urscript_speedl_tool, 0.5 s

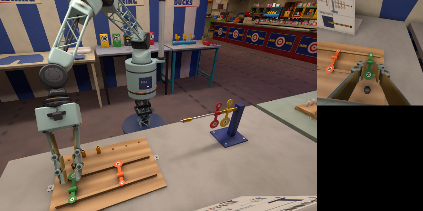R -297 491 349, 20 82 -54, -94 0 -35, 30. Camera 547, 1 52 86, 100 -1 0

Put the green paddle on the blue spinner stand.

speedl(in_tool([-0.017, -0.001, 0.022, 0.00, 0.00, 0.00]), a=5)
rq_move(211)
